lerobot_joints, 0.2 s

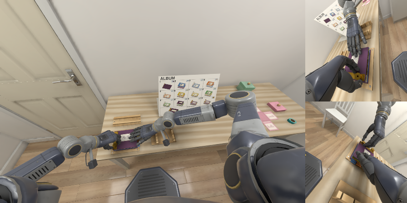R joints 35 72 -125 98 84 -23 -30, 341 0 14, 1 5 -100, 0 100 5, 29, tips 56 104 75, 27 143 97, 4 153 102, -18 145 97, -40 123 85. L joints 91 69 -128 119 66 -35 -22, 317 190 51, 0 -1 -100, -58 82 -1, 27, tips 15 -26 124, 24 -68 126, 6 -68 125, -10 -41 65, -21 -39 58. Torso joints 619. Base. Camera 107 -9 675, 63 -8 -77, -13 -99 0
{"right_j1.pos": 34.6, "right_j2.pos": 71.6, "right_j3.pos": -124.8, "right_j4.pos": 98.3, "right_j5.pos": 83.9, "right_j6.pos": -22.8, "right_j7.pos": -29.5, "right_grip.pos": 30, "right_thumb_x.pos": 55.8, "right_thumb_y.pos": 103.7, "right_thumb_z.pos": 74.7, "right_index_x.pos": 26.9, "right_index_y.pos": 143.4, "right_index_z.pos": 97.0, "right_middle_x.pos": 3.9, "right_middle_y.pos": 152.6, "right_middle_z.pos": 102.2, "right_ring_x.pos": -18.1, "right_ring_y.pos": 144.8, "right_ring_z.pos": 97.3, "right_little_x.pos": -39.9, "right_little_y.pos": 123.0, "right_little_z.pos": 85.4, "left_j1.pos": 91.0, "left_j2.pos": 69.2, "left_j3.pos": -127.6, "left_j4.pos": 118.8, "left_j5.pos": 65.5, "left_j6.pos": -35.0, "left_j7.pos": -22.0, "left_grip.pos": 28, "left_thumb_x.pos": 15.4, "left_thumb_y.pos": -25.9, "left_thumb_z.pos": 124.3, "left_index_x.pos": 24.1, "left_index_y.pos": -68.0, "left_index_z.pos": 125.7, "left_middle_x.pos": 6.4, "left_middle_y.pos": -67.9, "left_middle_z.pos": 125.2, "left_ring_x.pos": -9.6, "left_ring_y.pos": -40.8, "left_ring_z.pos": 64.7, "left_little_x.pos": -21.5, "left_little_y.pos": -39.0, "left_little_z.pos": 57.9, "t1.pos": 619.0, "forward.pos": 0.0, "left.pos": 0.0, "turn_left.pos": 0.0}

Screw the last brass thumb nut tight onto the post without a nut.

{"right_j1.pos": 32.6, "right_j2.pos": 72.3, "right_j3.pos": -124.9, "right_j4.pos": 97.4, "right_j5.pos": 82.3, "right_j6.pos": -24.9, "right_j7.pos": -26.3, "right_grip.pos": 15, "right_thumb_x.pos": 55.8, "right_thumb_y.pos": 103.8, "right_thumb_z.pos": 74.7, "right_index_x.pos": 26.9, "right_index_y.pos": 143.3, "right_index_z.pos": 96.7, "right_middle_x.pos": 3.8, "right_middle_y.pos": 135.0, "right_middle_z.pos": 117.8, "right_ring_x.pos": -18.2, "right_ring_y.pos": 144.7, "right_ring_z.pos": 97.4, "right_little_x.pos": -40.0, "right_little_y.pos": 122.7, "right_little_z.pos": 85.6, "left_j1.pos": 90.7, "left_j2.pos": 69.3, "left_j3.pos": -127.5, "left_j4.pos": 118.7, "left_j5.pos": 65.7, "left_j6.pos": -35.2, "left_j7.pos": -22.0, "left_grip.pos": 28, "left_thumb_x.pos": 15.3, "left_thumb_y.pos": -25.3, "left_thumb_z.pos": 124.3, "left_index_x.pos": 24.0, "left_index_y.pos": -67.2, "left_index_z.pos": 125.7, "left_middle_x.pos": 6.5, "left_middle_y.pos": -68.1, "left_middle_z.pos": 125.1, "left_ring_x.pos": -9.6, "left_ring_y.pos": -39.8, "left_ring_z.pos": 65.7, "left_little_x.pos": -21.4, "left_little_y.pos": -39.0, "left_little_z.pos": 58.7, "t1.pos": 618.5, "forward.pos": -0.1, "left.pos": 0.0, "turn_left.pos": 0.0}
